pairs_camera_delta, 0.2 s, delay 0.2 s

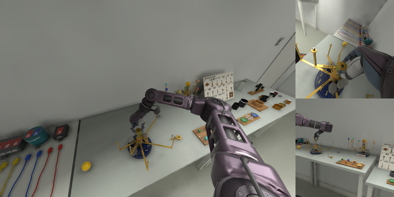R -51 166 526, 8 91 40, -96 17 -21, 16, tips 13 18 104, 14 56 105, 6 38 53, -8 36 47, -18 35 43. Base. Camera 636, 0 -78 -63

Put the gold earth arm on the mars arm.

position x=-1 y=+6 z=+5 rotation rx=+0.1 ry=+0.0 rz=+0.0 grip=-15 thumb thumb_x=+2 thumb_y=+22 thumb_z=-6 index index_x=+3 index_y=-22 index_z=-8 middle middle_x=+0 middle_y=+0 middle_z=+0 ring ring_x=+0 ring_y=+0 ring_z=+0 little little_x=+0 little_y=+0 little_z=+0 | base forward=+0 left=+0 turn_left=+0.0
